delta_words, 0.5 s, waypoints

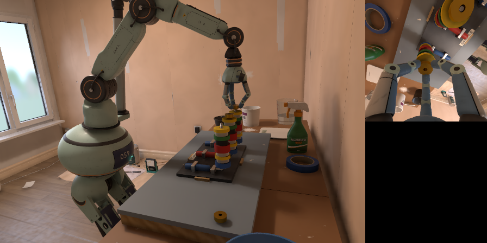R 192 191 932, 0 100 1, -90 -1 43, 25, tips 0 -21 146, 17 10 146, -18 10 146. Base. Camera 1196, -2 25 97, 100 8 0

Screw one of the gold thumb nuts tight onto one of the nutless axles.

R left 1 down 4 away 1 cw 31 close 15t500510496i488492494m511492495 B500500500
